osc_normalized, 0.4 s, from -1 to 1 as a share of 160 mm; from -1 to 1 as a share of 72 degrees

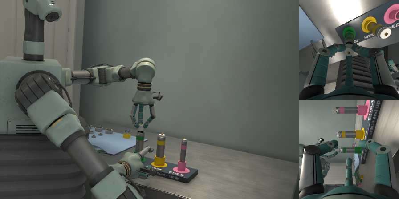R 433 31 96, 70 71 0, -36 35 -87, 61, tips 0 -39 146, 33 19 146, -33 19 146. L 467 218 181, 0 0 -100, 78 -63 0, 20, tips 0 17 146, 16 -9 146, -17 -10 146. Base. Camera 33 -1167 520, 31 94 -16, 95 -30 8

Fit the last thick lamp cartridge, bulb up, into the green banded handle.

[0.000, 0.000, 0.000, 0.000, 0.000, 0.000, 0.13, 0.000, 0.000, 0.000, 0.000, 0.000, 0.000, 0.000, 0.000, 0.000, -0.001, -0.002, -0.055, 0.000, 0.000, 0.000, 0.92, 0.000, 0.000, 0.000, 0.000, 0.000, 0.000, 0.000, 0.000, 0.000, 0.000, 0.000, 0.000]
